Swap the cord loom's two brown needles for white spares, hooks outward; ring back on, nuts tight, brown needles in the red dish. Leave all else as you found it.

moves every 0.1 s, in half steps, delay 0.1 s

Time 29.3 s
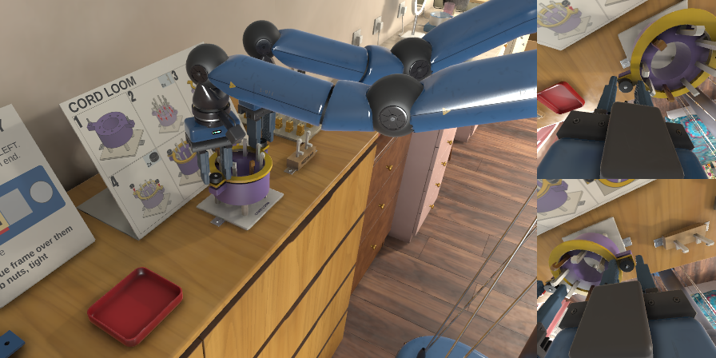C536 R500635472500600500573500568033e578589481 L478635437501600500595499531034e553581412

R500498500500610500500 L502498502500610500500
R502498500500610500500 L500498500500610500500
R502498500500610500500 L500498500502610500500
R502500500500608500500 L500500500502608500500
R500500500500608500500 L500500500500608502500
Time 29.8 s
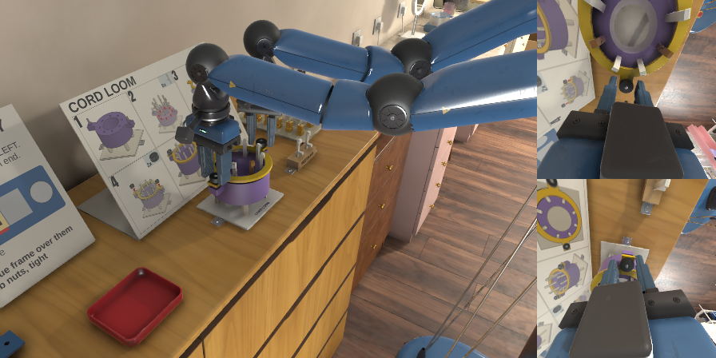C536 R500635472500600500596500471033e578589482 L478635437501600500574499433034e553581412

R500500500500602500481 L502498500500602502480
R500498500500566502500 L502500500500566500500
R500498500500518502500 L500500500500518500500
R502500500500460500500 L500498500500460500500
R500500502500414500500 L500498500500414500500
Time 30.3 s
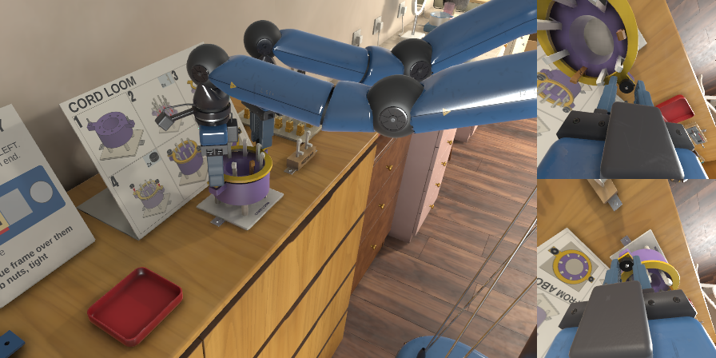C536 R500635471500600500555500417024e578590481 L478635437500600500515500401034e554581412

R500500502500394500500 L500500502500394500500
R500500500500390500500 L500500500500390500500
R500500500500390500500 L502500500500390500500
R500500502502390500500 L502500500498390498500
R500500502502390500500 L502500500500390498500
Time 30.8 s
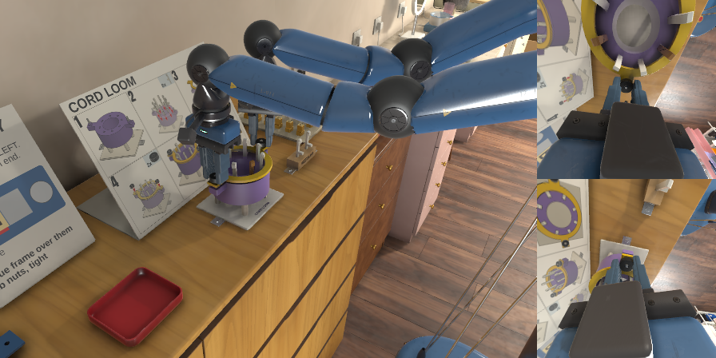C536 R500635471500600500600500496024e578590482 L478635437500600500589500454022e554582412

R500500502500390500500 L502500500500390500500
R500500502500390500500 L502500500500390498500
R500500502502390500500 L502500500500390498500
R500500502502390500500 L502500500500390498500
R500500502500390500500 L502500500500392498500
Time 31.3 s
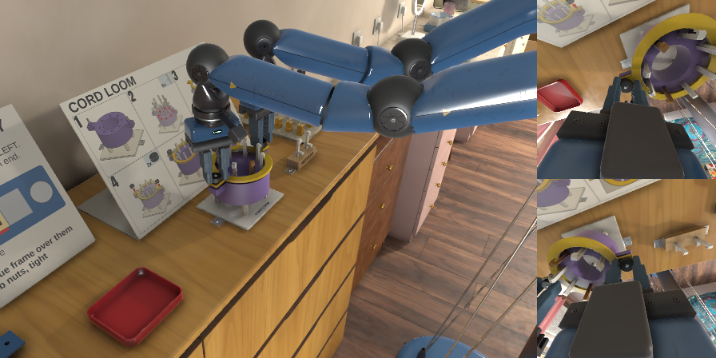C536 R500635471500600500554500584024e578589482 L477635437500600500584500554022e553581412

R500500502500390500500 L502500502500392498500
R500500502502392500500 L504500501500390498500
R500500502502392500500 L504500501500390498500
R500500500500390502500 L504500501500390498500
R500500500500390502500 L504500501500390498500
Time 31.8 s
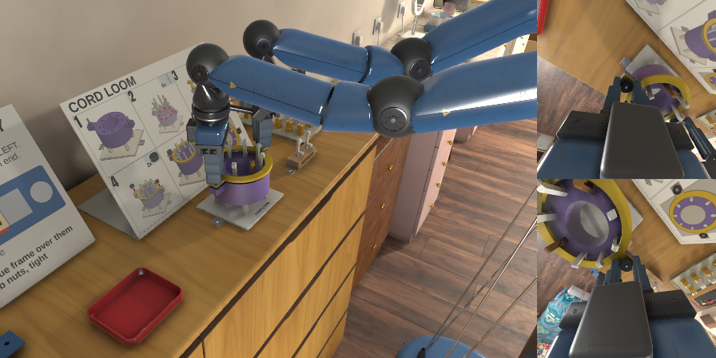C536 R500635471500600500454500589024e578589482 L477635436500600500496500600022e553581412

R500500502502390500500 L504500501500390498500
R500500502502390500500 L502500502500390500500
R500500502500390502500 L502500502500390500500
R500500502500390502500 L503500504500390500500
R500500502500390500500 L503500504500392500500
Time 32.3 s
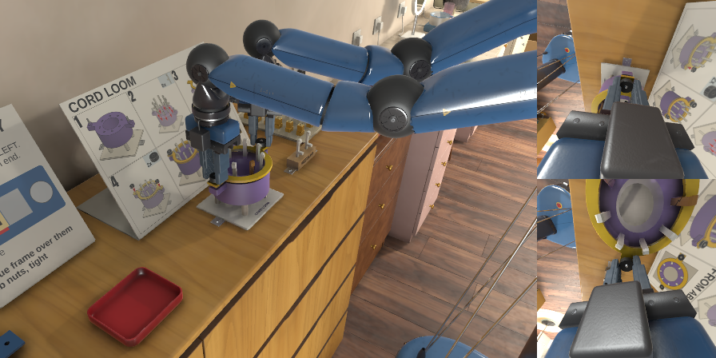C536 R500635471500600500400500505024e578589482 L477635436500600500412500547022e553581412

R500500500500390500500 L503500504500392500500
R500500500500390502500 L502500502500390500500
R500500500500390500500 L503500504500390500500
R500500502500398500510 L503500504500398500511
R500500502500436502509 L503500504500436500500
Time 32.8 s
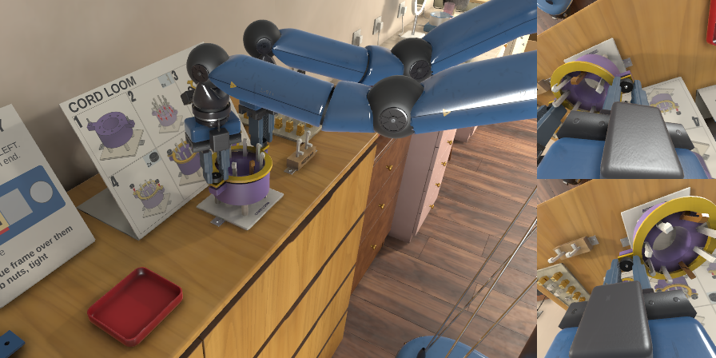C536 R500635471500600500446500416024e578589481 L478635436500600500415500447022e554582412

R500500502500476500500 L500500502500476500500
R500500502500494500500 L500500502500494500500
hold
hold
hold
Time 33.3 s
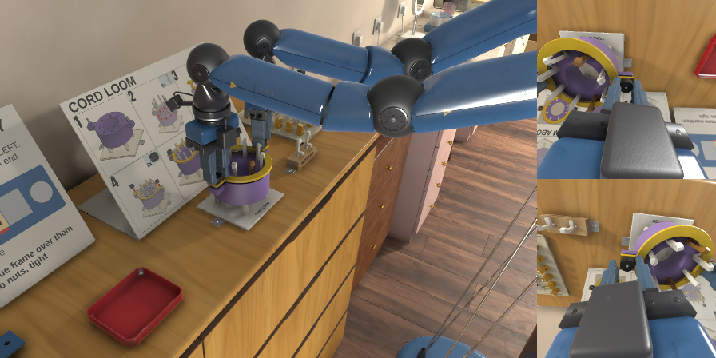C536 R500635472500600500473500404033e578589482 L478635436500600500435500424023e554581412

hold
hold
L502498500
hold
hold
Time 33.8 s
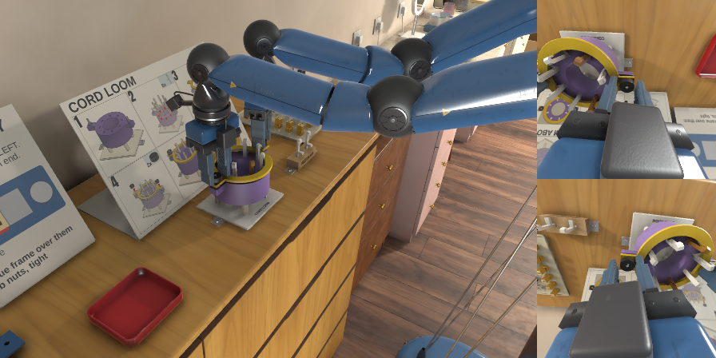C536 R500635472500600500473500404033e578589482 L478635437500600500434500424033e554582412

R500500500500546500500 L500500500500546500500
R500500500500592500500 L500500500500592500500
R500498500500608500500 L500498500500608500500
R502498500500610500500 L502498500500610500500
R502498500500610500500 L502498500502610500500
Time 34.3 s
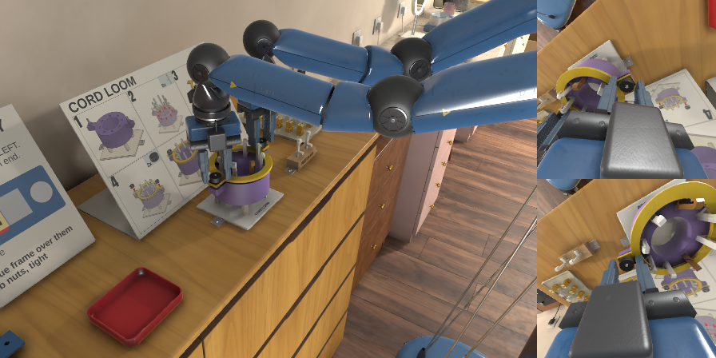C536 R500635472500600500420500440033e578589482 L478635437500600500402500480033e554582412

R502500500500610500500 L502500500500610498500
R500500500500610500500 L500500500500610500500
R500500500500608500500 L500500500500610500500
R500498500500608502500 L500498500500608500500
R500498500500610502500 L500498500500608500500
